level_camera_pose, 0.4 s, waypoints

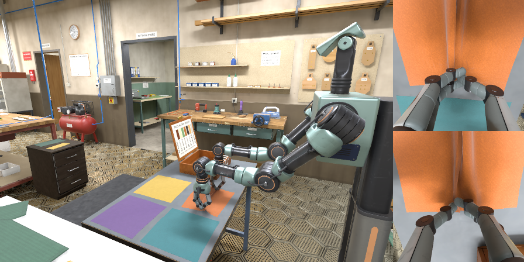R 120 639 1183, -5 100 -6, -91 -2 42, 3, tips 0 -11 147, 12 0 147, -12 18 146. L 25 644 989, 0 100 8, 90 4 -43, 0, tips 0 6 141, 12 6 144, -12 4 142. Base. Camera 1458, 0 24 97, 100 0 0
R530660546495600494409498542003t500500500i500500500m500500500 L506661497500600508590504457000t500500500i500500500m500500500 B500500500

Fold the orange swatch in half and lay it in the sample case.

R529662546494600495409497542000t500531482i500480488m500480492 L506662497500600508590503457000t500484492i500513492m500510494
